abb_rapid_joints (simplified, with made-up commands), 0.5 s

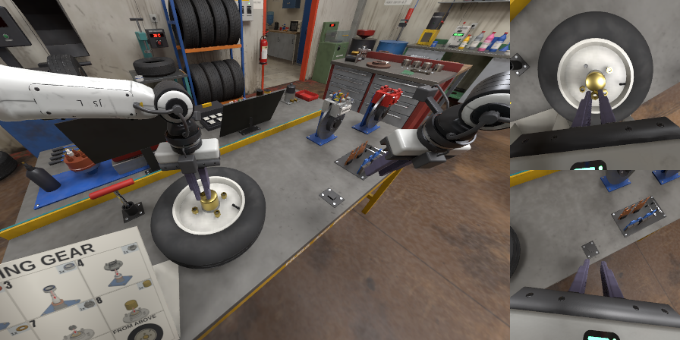R joints 107 72 -99 116 -99 77 45, 499 -339 1040, 42 0 -91, 0 -100 1, 27. L joints 113 33 -114 100 -72 76 69, 458 146 987, -1 0 -100, 14 -99 0, 16. Torso joints 391. Base. Head 0 43. Camera 153 0 1365, 73 0 -68, 0 -100 0
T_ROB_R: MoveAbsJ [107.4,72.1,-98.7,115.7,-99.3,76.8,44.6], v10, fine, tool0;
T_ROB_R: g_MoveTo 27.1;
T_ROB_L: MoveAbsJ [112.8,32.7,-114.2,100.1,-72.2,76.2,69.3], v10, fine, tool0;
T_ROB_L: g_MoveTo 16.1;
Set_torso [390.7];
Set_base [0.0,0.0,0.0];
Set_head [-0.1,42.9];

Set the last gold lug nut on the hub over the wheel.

T_ROB_L: MoveAbsJ [106.9,30.3,-115.6,84.6,-73.1,75.0,64.6], v200, fine, tool0;
T_ROB_L: g_MoveTo 0.0;
Set_base [-0.3,0.0,0.0];
